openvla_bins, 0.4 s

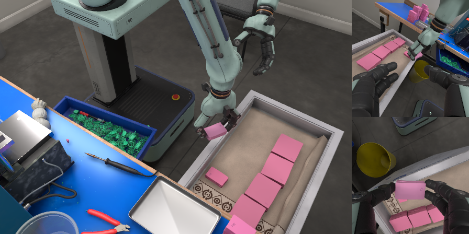R 131 42 980, 0 65 76, 89 -35 29, 67, tips 0 -45 174, 15 44 175, -15 44 175. L 251 -179 995, -30 95 -4, -92 -30 -23, 65, tips 0 45 177, 15 -42 178, -15 -42 178. Camera 1495, 0 -64 -77

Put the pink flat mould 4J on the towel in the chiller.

192 147 160 128 85 81 87 128 128 128 128 128 128 128 128 128 134 147 150 86 152 153 106 128 128 128 128 128 128 128 128 128
